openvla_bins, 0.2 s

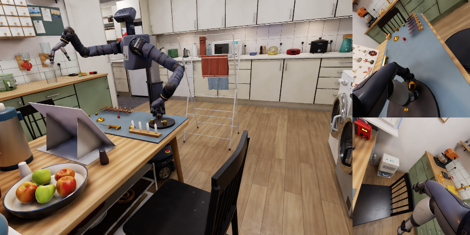R -865 -428 1539, 7 93 36, -84 25 -48, 96, tips 15 -12 123, 21 106 124, 4 106 125, -13 107 122, -28 104 102. L -119 -14 1388, 7 93 35, 97 2 -24, 19, tips 15 -28 124, 24 -62 125, 6 -63 126, -10 -43 56, -22 -42 51. Base. Camera 1270, -7 -93 -35

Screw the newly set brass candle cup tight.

127 128 129 128 128 128 255 128 128 128 128 128 128 128 128 128 128 128 128 128 128 128 127 128 128 123 62 103 63 128 131 128 128 125 128 128 126 128 128 128 128 128 128 128 128 128 128
